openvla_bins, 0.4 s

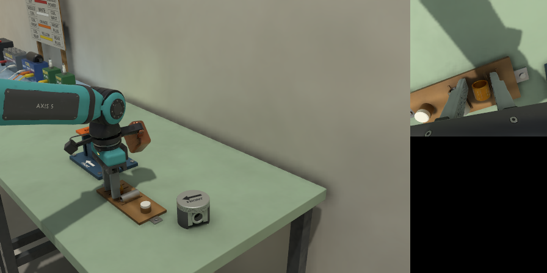R -235 134 1051, 1 92 40, -55 -33 77, 37. Camera 571, -1 -92 -40

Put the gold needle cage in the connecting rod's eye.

128 127 127 128 128 128 0
